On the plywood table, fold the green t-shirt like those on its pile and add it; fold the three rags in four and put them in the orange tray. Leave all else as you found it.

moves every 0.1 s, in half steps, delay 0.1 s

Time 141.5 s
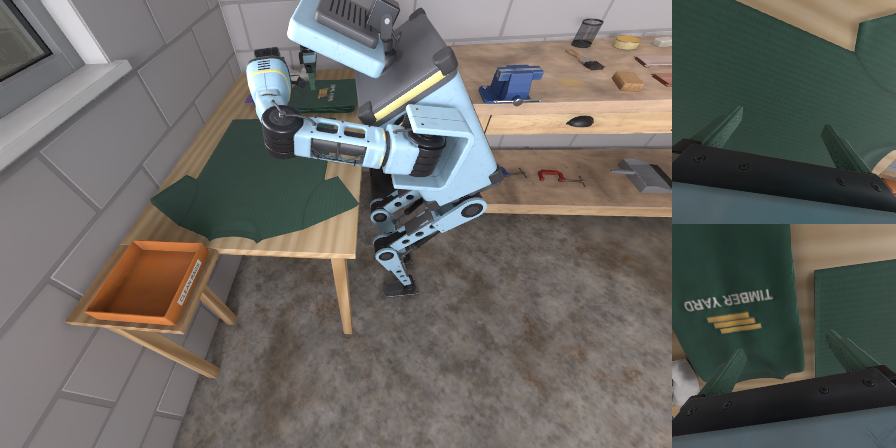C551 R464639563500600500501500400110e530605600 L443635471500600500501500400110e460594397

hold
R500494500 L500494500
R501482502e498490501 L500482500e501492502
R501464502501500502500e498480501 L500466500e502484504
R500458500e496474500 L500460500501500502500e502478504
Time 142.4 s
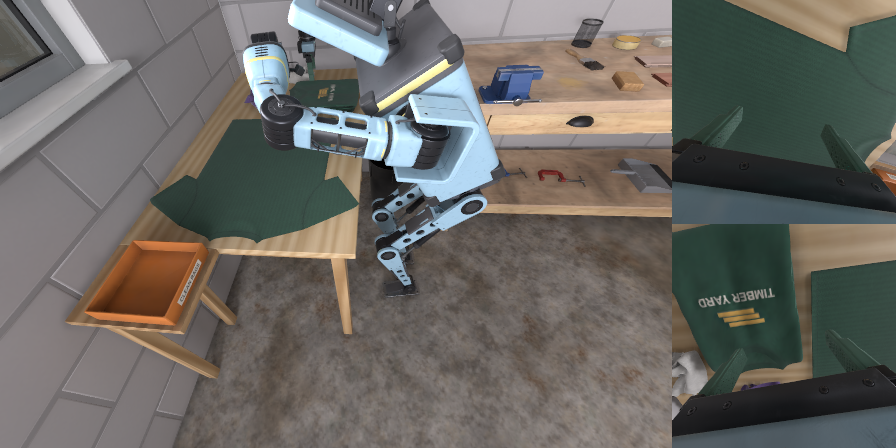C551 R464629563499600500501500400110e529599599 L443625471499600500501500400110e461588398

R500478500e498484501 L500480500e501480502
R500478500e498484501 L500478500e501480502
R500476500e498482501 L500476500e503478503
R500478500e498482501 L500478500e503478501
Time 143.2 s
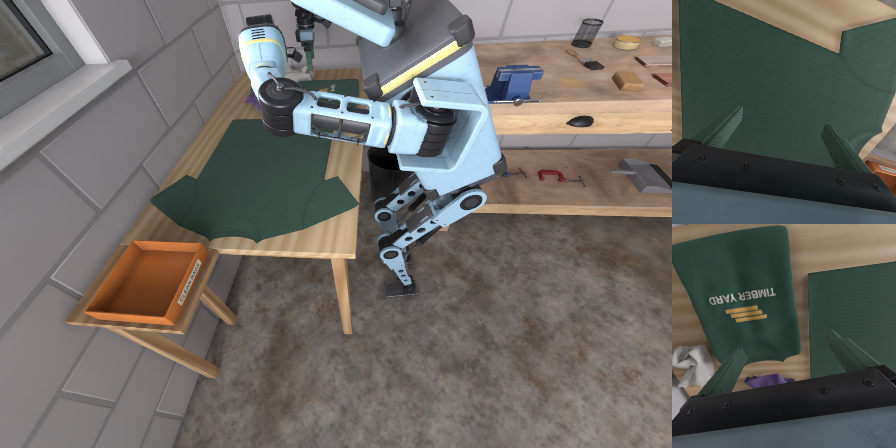C551 R464620563499600500501500400110e528591599 L443615471499600500501500400110e463579398

R500484500e500486500 L500486500e501484502
R500484500e500488500 L500484500e501486502
R498488501e500490500 L500488500e501488502
R501492502e500492500 L500492500e503492503
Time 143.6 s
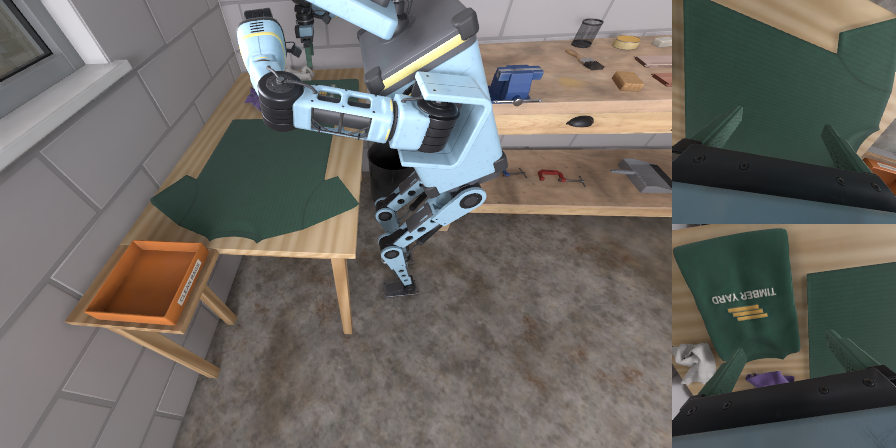C551 R464616563499600500501500400110e528589599 L443612471499600500501500400110e463576399

R501494502e502492499 L500494500e503496501
R500492500e499492498 L500492500e503494503
R500490500e497492497 L500490500e505490502
R500494500502500499500e497496497 L500494500499500498500e505492502
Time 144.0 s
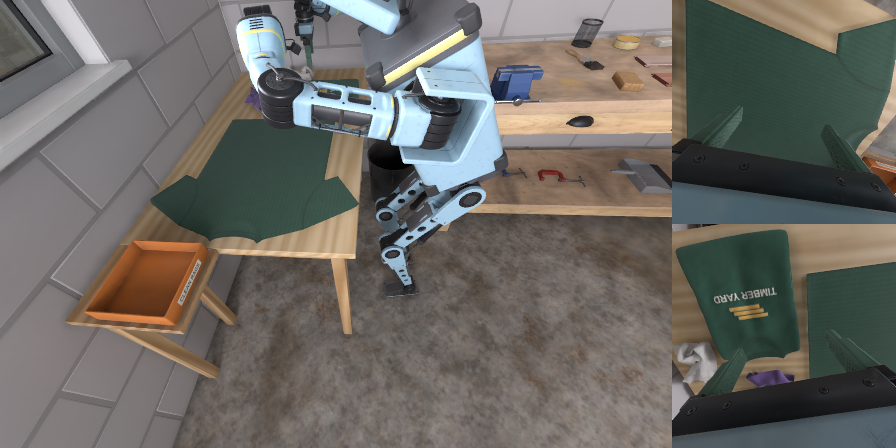C551 R464615563499600500501500400110e528587599 L443610471499600500501500400110e464574399

Re495500498 L500500500e504494500
hold
hold
hold
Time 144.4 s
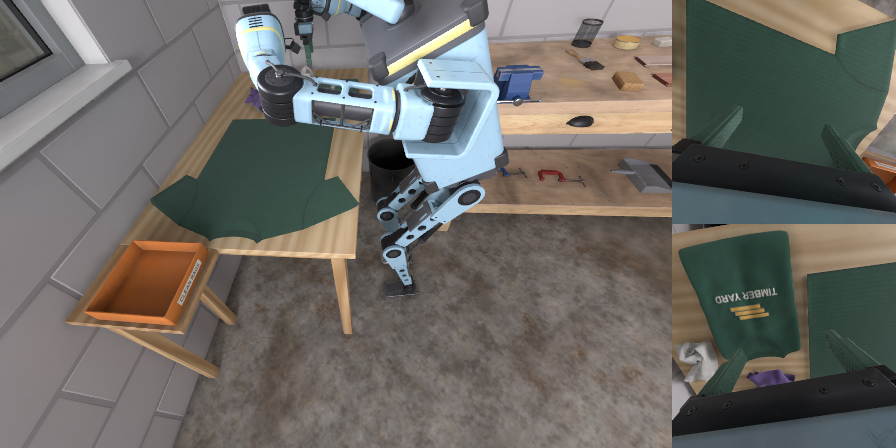C551 R464615563499600501501501400110e528586599 L443610471500600499501499400110e464573399

R500500500500502500497 L501498497500498500497
R503506497500508500500 L507506490499494503500e501490487
R505514491500516500495 L515516480497488503493e501484473
R510522487500524500500 L525524472497480503500e500490465
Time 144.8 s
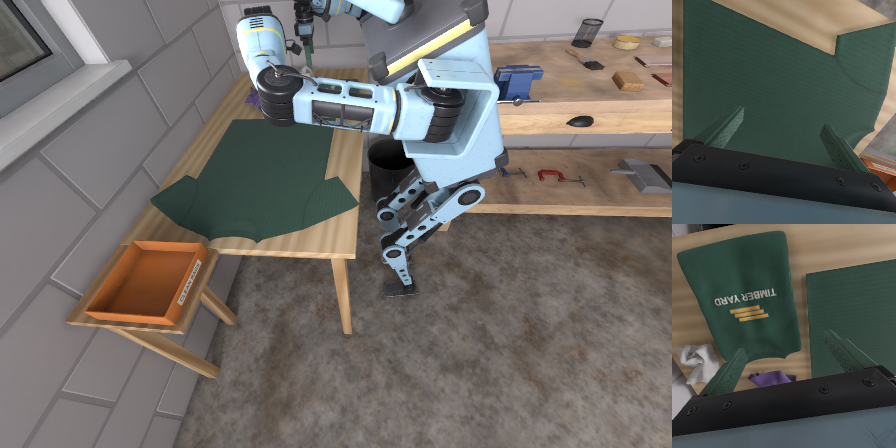C551 R464615563499600501497500400102e528586599 L444611469499600499504499400102e464572398

R511528484500530500495 L530532463495474504495
R512530482500532500500 L531532460495472504500
R512530482500532500495 L531532460496472506494
R512530484500534500500 L532534459496472506500
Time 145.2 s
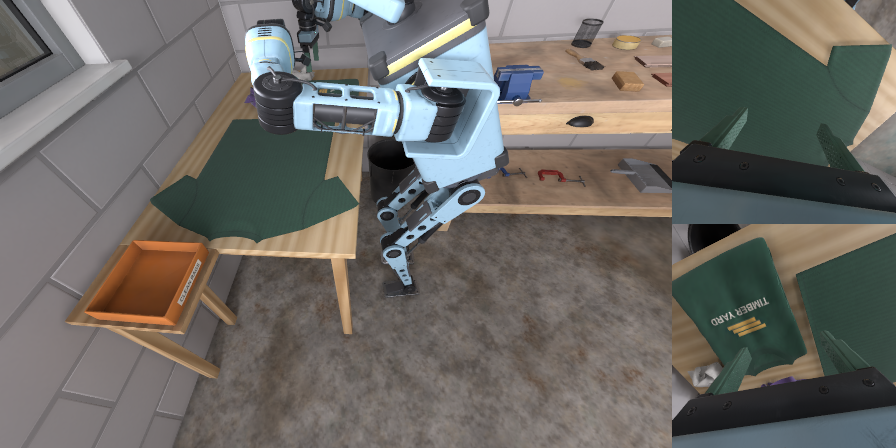C551 R466622559500600501475501403092e530586599 L451618461496600495523496403092e464572390

R511530484498534501495 L533532461495472504495
R512530482498532501500 L531532462495472504500
R512530482500532500494 L531534460493474505495
R511530484500532500500 L532534459495474504500
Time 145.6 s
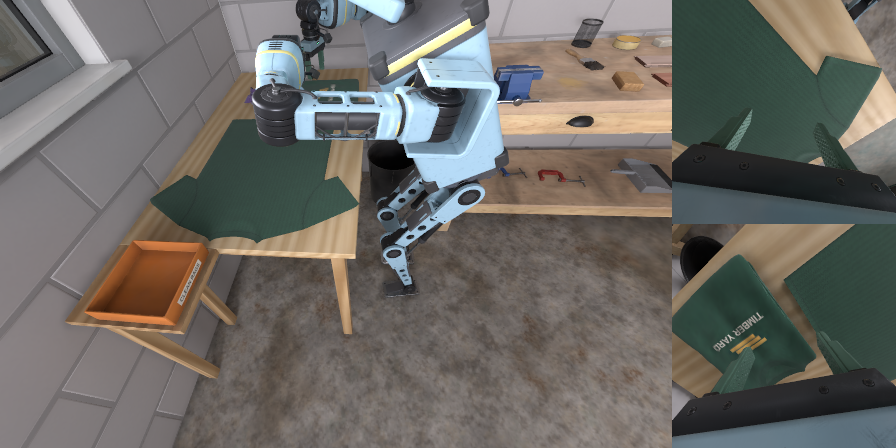C551 R469628555499600500452500413081e532587599 L457625453493599491543495410082e464574382

R511530484500532500495 L532534459495472504495
R512530484500532500500 L531532460495472504500
R512530482500534500495 L531532460493472505495
R512530482500534500500 L531534460493472505500
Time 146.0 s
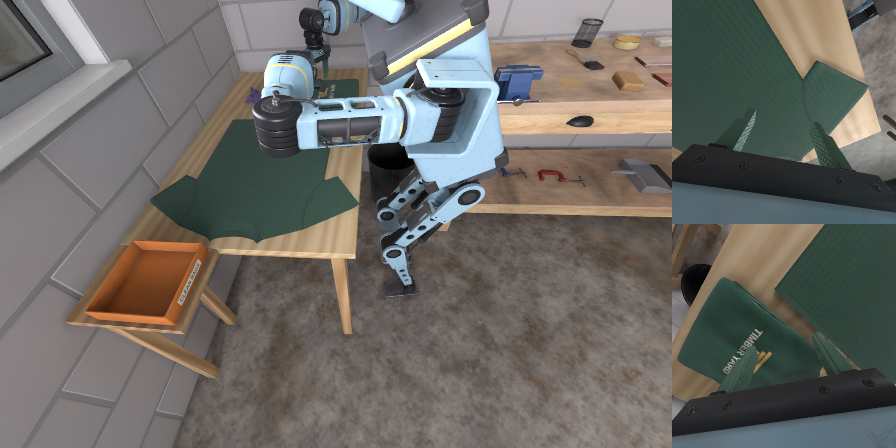C551 R471635552500600500432500427071e532587599 L464633444491599486561494421072e465577376

R510532483500532500495 L532534459495472504495
R511530484500532500500 L532534459495472504500
R512530482500534500495 L532532459495472504495
R512530482500534500500 L531532462495472504500e505508481
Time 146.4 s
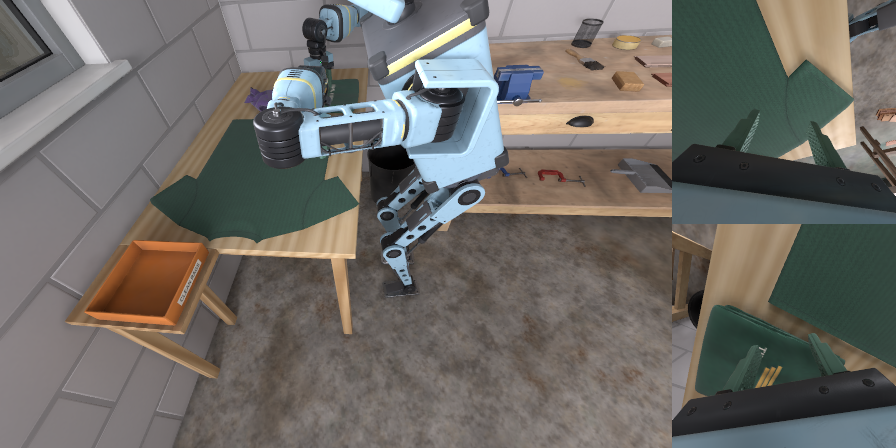C551 R474642548500600500416500446061e532589599 L471640435491598480577494436062e465580371

R510530483500532500495 L531534462493472505494
R512530484500532500500 L531534460494474507500
R512530484498532501495 L532534459496474506495
R512530482498534501500 L532532459495472504500
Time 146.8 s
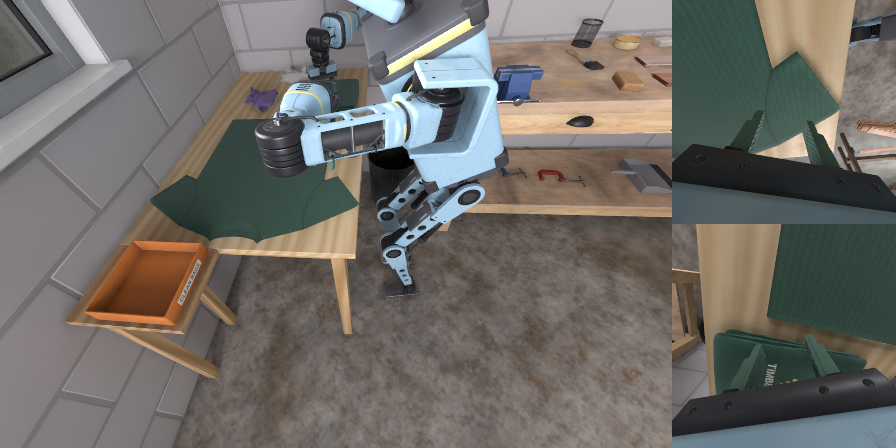C551 R476648544501600500405501469051e531591599 L478647427491596475588496453051e466583367

R512530482500534500494 L532532459495472504495
R511530484500532500500 L531534460495472504500
R511530484501532502497 L531534462495472504496
R509528485501528502500 L527530466495476504500
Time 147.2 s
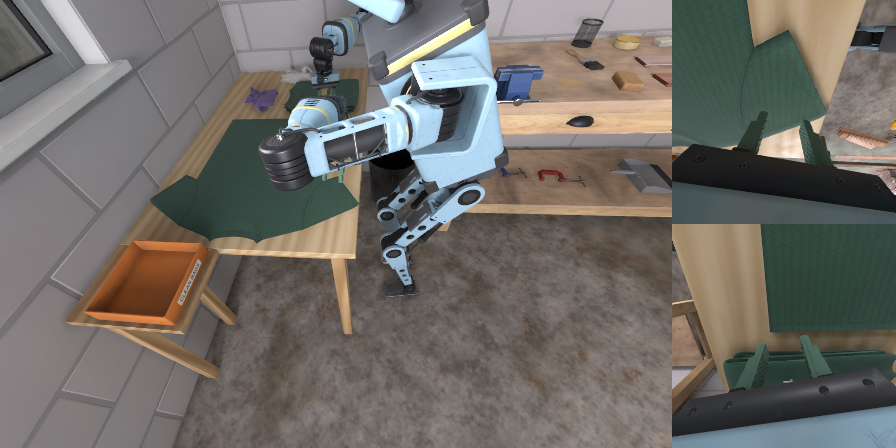C551 R479655541500600500400500494042e530593599 L485655418494595470596498473041e468588362

R508522488500524500500 L525524472495480504500
R507516490500518500500 L518518477497484503500
R506512493500514500500 L512512484498490501500
R503506497 L506506493498494501500
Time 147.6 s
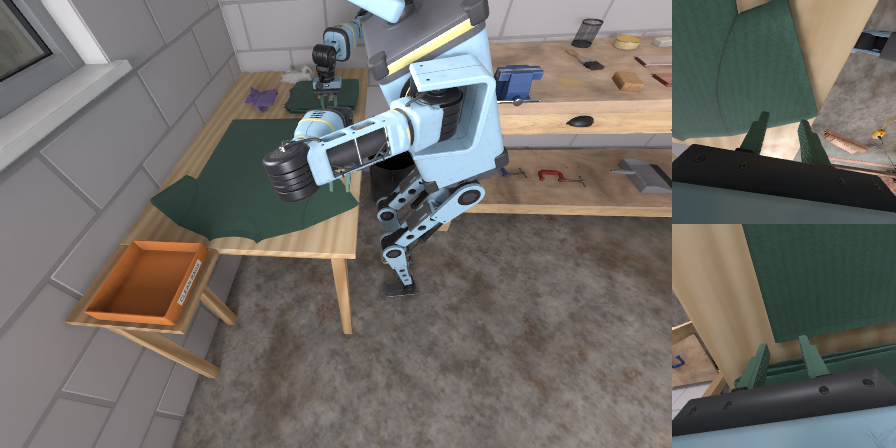C551 R480659538500600500401500510042e529595598 L489660412495594467599500487041e470592359

R500502500500502500497
R498500501500500500497
R500500500
hold
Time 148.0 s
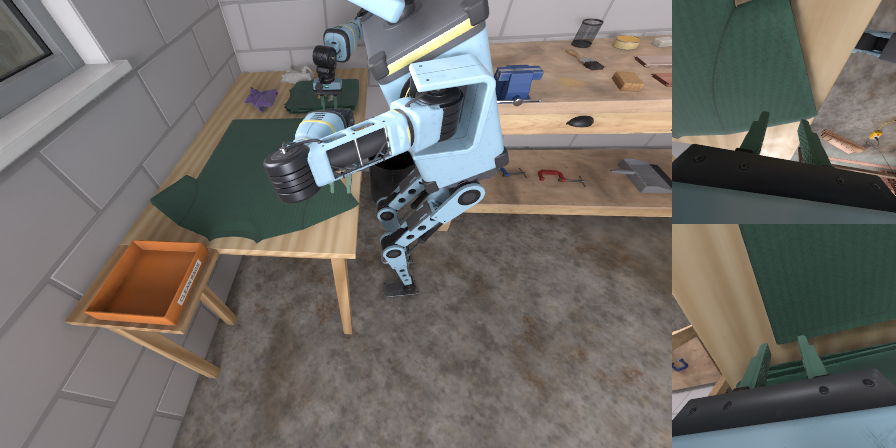C551 R481660538500600500401500512039e529596598 L490660412496594466599500489041e470593359

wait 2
R499504498 L502504495
R498508496 L507506490
R499514494 L510512487
R499518494 L511514484
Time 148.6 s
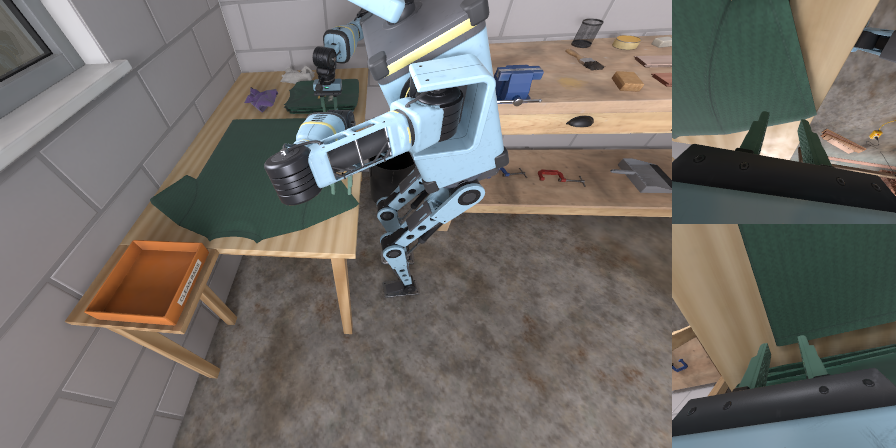C551 R480661537500600500401500512039e528596598 L491661410496594466599500488041e470594358

R499520494 L512518484
R499522494 L512520488
R500524496 L509522492
R499524498 L507524495
